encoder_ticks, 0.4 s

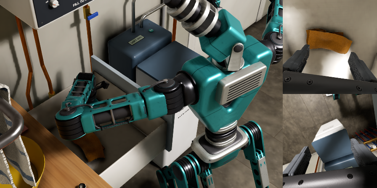R joints 103 52 -84 117 -75 101 -113, 380 -195 1018, 0 0 -100, 0 100 0, 94. L joints 72 77 -93 113 77 -73 130, 368 358 791, 1 0 -100, -100 -3 -1, 92. Torso joints 151. Camera -669 788 2041, 59 -38 -71, -54 -84 0
3219,2636,1093,3375,1190,3194,759,94,2870,2918,985,3333,2930,1222,3531,92,151

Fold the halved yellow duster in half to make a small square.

3218,2636,1092,3375,1190,3193,759,94,2890,2911,935,3325,2922,1252,3369,83,152
